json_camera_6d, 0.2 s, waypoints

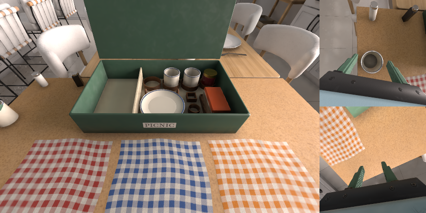R 440 -31 303, 0 66 75, 27 -72 64, 50. L -546 -7 418, 13 24 96, 97 18 -18, 84. Base. Head 0 48. Camera 391, 0 -67 -74
{"right": {"position": [0.440, -0.031, 0.303], "rotation": [-0.964, -0.203, 0.172, 0.266, -0.724, 0.637], "gripper": 0.050}, "left": {"position": [-0.546, -0.007, 0.418], "rotation": [0.213, -0.956, 0.204, 0.968, 0.178, -0.178], "gripper": 0.084}, "base": [0.000, 0.000, 0.000], "head": [-0.001, 0.839]}

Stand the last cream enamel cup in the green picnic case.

{"right": {"position": [0.440, -0.031, 0.303], "rotation": [-0.964, -0.203, 0.172, 0.266, -0.724, 0.637], "gripper": 0.050}, "left": {"position": [-0.546, 0.002, 0.428], "rotation": [0.213, -0.956, 0.203, 0.968, 0.178, -0.178], "gripper": 0.084}, "base": [0.000, 0.000, 0.000], "head": [-0.001, 0.839]}
